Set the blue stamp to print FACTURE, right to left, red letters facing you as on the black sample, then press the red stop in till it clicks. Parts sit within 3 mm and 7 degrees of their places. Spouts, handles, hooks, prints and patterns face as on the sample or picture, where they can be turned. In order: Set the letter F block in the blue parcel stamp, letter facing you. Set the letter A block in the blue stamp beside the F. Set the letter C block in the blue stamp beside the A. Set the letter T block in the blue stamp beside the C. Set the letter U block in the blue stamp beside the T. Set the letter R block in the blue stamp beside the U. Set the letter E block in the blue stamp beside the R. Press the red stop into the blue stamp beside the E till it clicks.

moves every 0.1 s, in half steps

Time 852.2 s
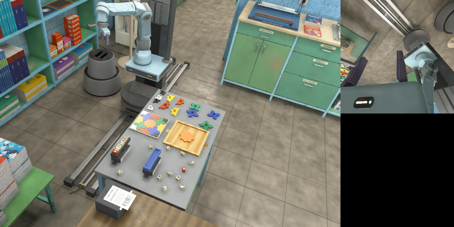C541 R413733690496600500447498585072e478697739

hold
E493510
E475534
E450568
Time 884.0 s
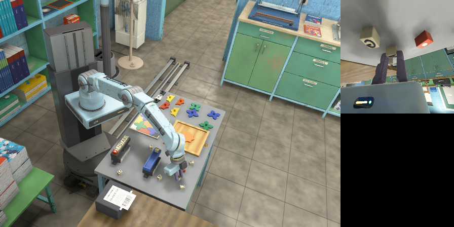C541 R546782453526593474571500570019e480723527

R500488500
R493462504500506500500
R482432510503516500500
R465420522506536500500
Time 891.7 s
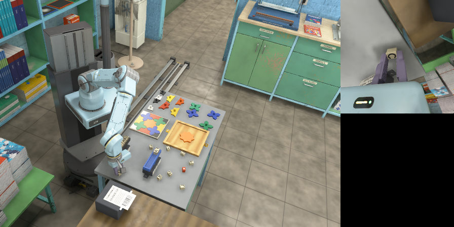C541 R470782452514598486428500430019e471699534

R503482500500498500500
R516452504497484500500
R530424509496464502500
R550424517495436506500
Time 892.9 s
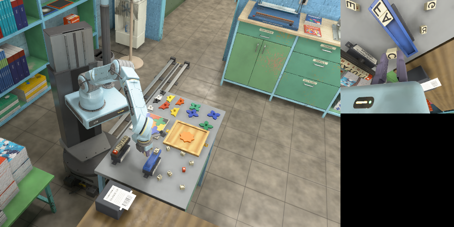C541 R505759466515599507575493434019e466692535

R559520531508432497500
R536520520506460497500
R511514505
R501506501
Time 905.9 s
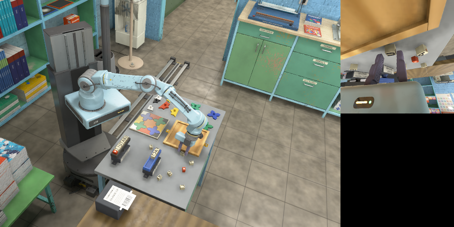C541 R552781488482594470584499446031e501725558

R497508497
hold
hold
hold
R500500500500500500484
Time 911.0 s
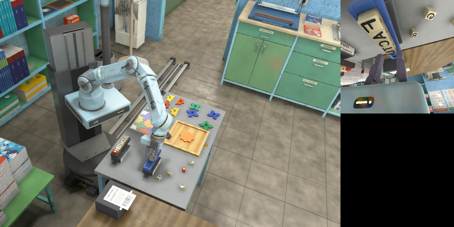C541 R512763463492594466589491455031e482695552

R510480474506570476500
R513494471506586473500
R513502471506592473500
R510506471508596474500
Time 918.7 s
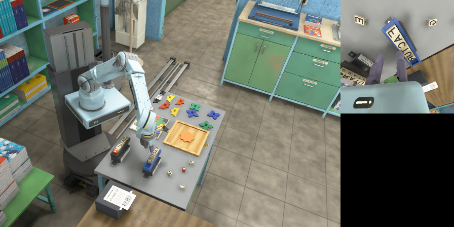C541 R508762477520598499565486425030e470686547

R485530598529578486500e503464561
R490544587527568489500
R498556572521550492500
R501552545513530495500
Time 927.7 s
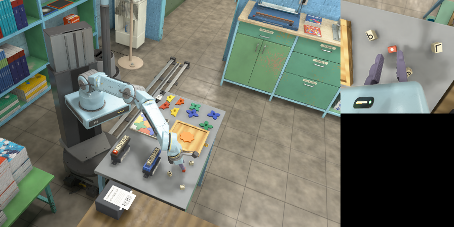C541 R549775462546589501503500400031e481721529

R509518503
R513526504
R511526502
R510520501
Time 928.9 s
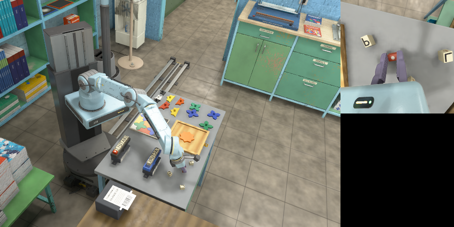C541 R552782462546589501503499400020e483726529

hold
hold
R500496500
R500490500
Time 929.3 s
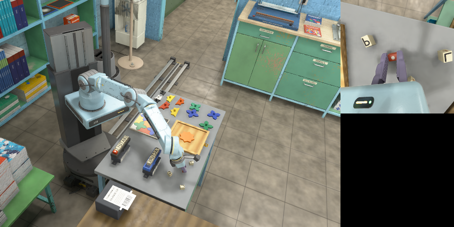C541 R552781462546589501503499400019e483726529

R497470497494492500500
R490442496486480503500
R481428494473462505500
R474434492458440507500
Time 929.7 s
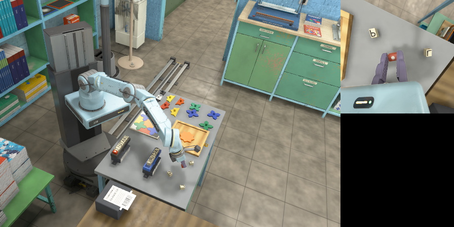C541 R549769461544590497525484404019e481720530

R471450492448424512500
R470460494447420516500
R472472495451420520500
R472476495451418523500
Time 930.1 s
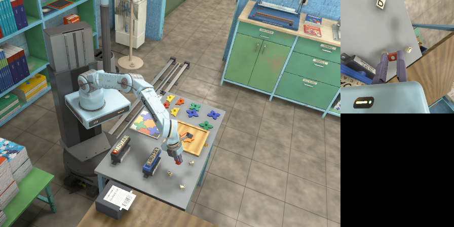C541 R544761460539591487571462441019e478708534

R470480497451416526500
R469486498456418527500
R469488498460418531500
R467492497462418535500
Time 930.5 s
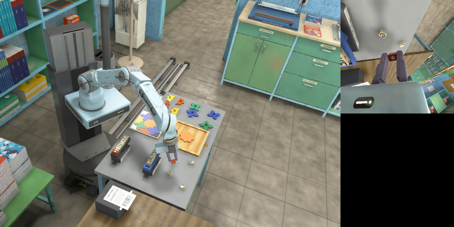C541 R536758459529593476595474517019e475699537

R465494497463416537500
R462494497467416538500
R460496496470416541500e488476510
R462498494472416542500
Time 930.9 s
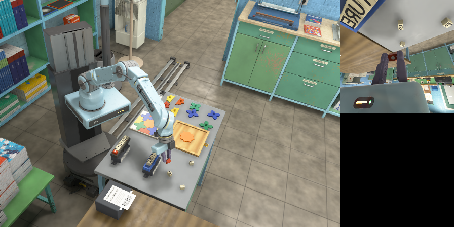C541 R528757459519593468567511574019e472694539

R460500493475416545500
R456500492479418546500
R457500493483418550500
R459500491486418550500
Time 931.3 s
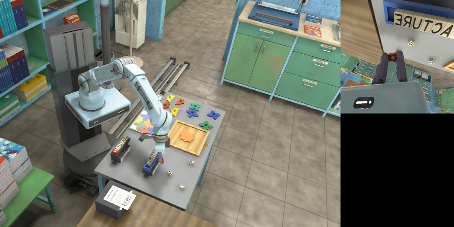C541 R519757457509592463511536593019e468690540

R457502490490418551500
R456502489493418554500
R457504487496420554500
R457504487500420555500
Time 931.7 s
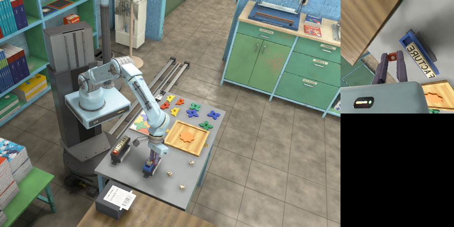C541 R509758454494591459434528570019e465688538

R459512489504428551500
R464524494504440542500
R474528498504460531500
R487520502502482513500
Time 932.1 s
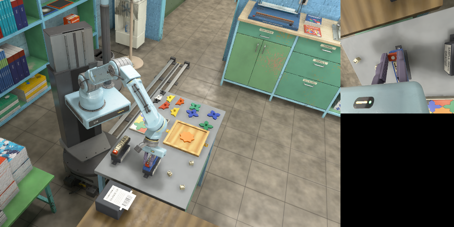C541 R502762453485589457408503539019e464689536

R497510503
R500504503500500500500
hold
R501500499
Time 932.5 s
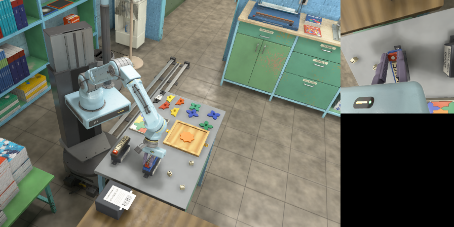C541 R502763454485589457408503538019e464689536

hold
hold
R500502506
R502502510
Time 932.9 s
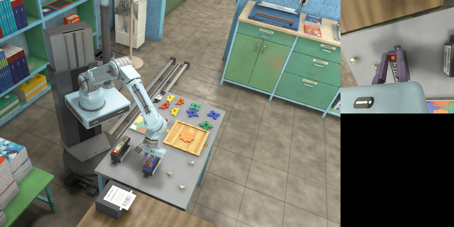C541 R502763454485589457408503538019e464689536

R503504508
R503506506
R503506503
R501504501
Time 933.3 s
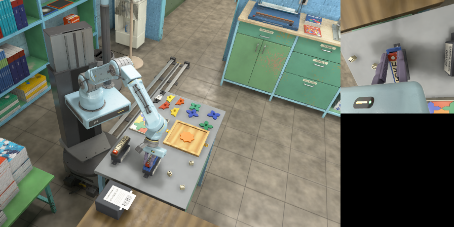C541 R503764455485589457408503538019e464689537

R497504500
R497504500
R499506499
R501510499
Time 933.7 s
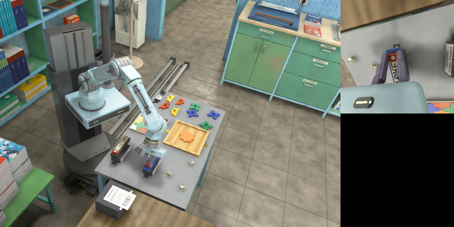C541 R502766455485589457408503538019e464689537

R500508500
hold
R500504500
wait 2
R500508500
R500512500
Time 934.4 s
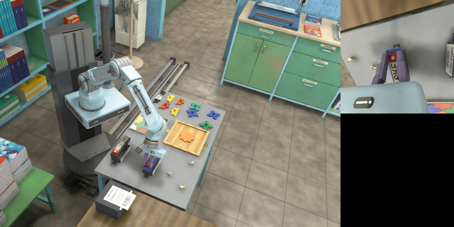C541 R502766455485589456408504538019e464689537

R500516500
R500520500
R500524500
R500526500
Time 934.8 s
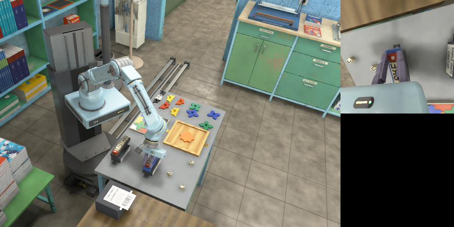C541 R502766455485589456408504538019e464689537

R500528500
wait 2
R500520500
R500512500
R500504500
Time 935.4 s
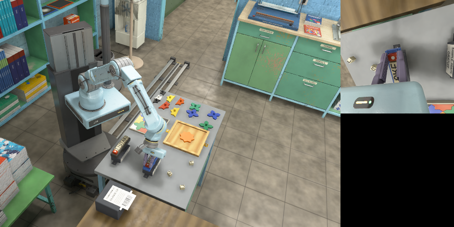C541 R502766455485589456408503538019e464689537

R500498500
R500496500
hold
hold
R500500500500500500500
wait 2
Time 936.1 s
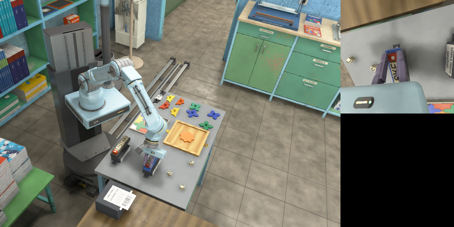C541 R502766455484589457408502538019e465689537

hold
R500500500500500500525
R499500501
hold
R500500500
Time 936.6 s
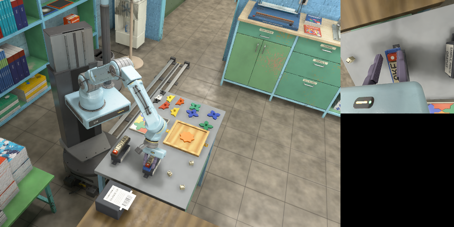C541 R502766455484589457408502538040e464689537

hold
hold
R500498500
R500490500
R496474504500500497500
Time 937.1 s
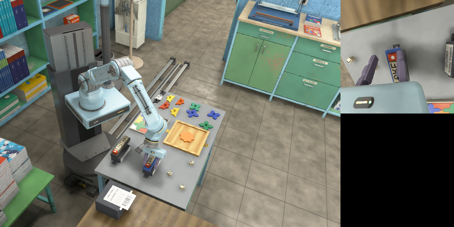C541 R502765455484589457408502538045e464689537

R491446513
R484424523
R476420538
R470432543
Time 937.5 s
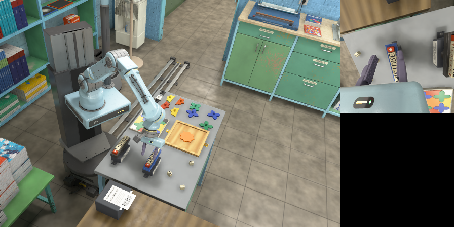C541 R499751460486589457408504538045e458680543

R476456535
R487478520
R495494509
hold
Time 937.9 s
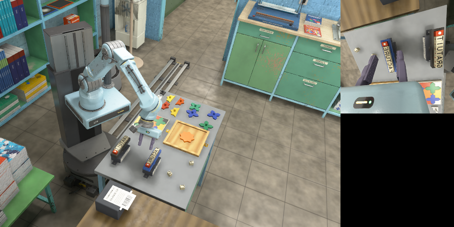C541 R495744466486589457408504538045e454674548

hold
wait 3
R503500500
hold
hold
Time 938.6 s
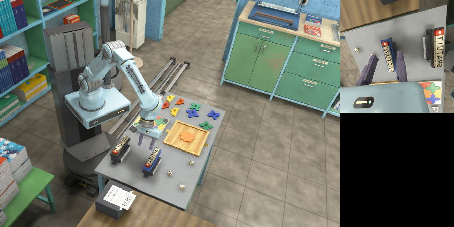C541 R495745466485589457408503538045e455674548

hold
hold
hold
hold
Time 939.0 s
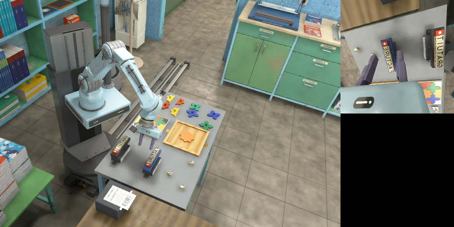C541 R495745466485589457408503538045e455674548

hold
hold
hold
hold
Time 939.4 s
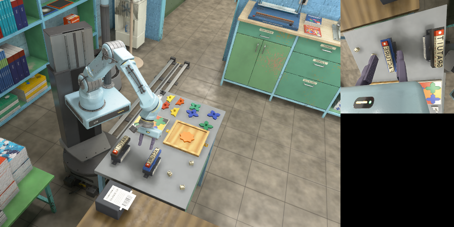C541 R495745466485589457408503538045e455674548

done
